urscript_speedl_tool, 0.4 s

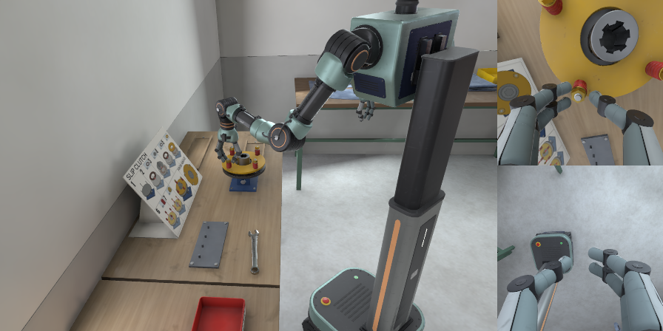R 537 659 1567, 0 100 0, 79 0 61, 22, tips 0 -20 145, 12 19 146, -12 19 147. L -116 701 1274, -5 100 2, 91 5 -41, 23, tips 0 20 145, 12 -19 147, -12 -19 147. Base. Camera 1699, -2 50 87, 100 4 0

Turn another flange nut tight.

speedl(in_tool([0.000, 0.000, 0.000, 0.00, 0.00, 0.00]), a=5) # right
rq_move(211) # right
set_thumb([0.000, 0.000, 0.000]) # right
set_index([0.000, 0.000, 0.000]) # right
set_middle([0.000, 0.000, 0.000]) # right
speedl(in_tool([0.004, -0.003, 0.000, 0.01, -0.14, -2.18]), a=5) # left
rq_move(208) # left
set_thumb([0.000, 0.000, 0.000]) # left
set_index([0.000, 0.000, 0.000]) # left
set_middle([0.000, 0.000, 0.000]) # left
set_base([0.000, 0.000, 0.000])
